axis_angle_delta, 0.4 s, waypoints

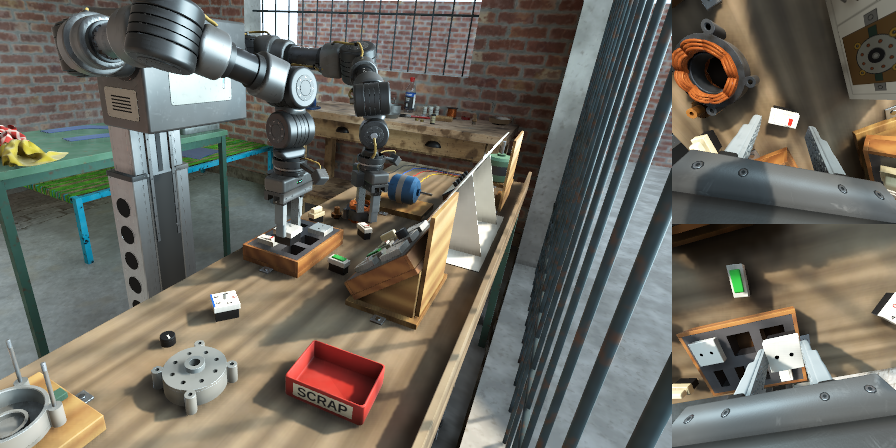R 521 -158 101, 0 0 -100, 2 -100 0, 45. L 591 97 70, 0 0 -100, 79 -61 0, 62. Base. Camera 978 -828 457, -42 82 -39, 88 48 6

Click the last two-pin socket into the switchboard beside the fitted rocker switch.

right position: 0.3 1.8 -2.0; rotation: 0.22 -0.17 -0.96 1.3; gripper: 3.2
left position: 0.0 0.0 0.0
base: 0.0 0.0 0.0
